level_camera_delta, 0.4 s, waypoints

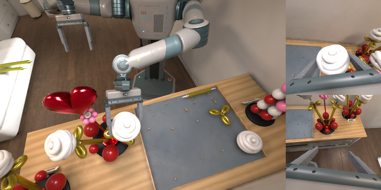R -390 485 618, 2 87 -50, -100 0 -3, 128. L -104 538 167, -2 70 -71, -90 -32 -29, 114. Base. Camera 882, -5 85 52, 100 6 0

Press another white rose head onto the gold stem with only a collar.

R500500500500500500501 L499506501499501500494 B500500500
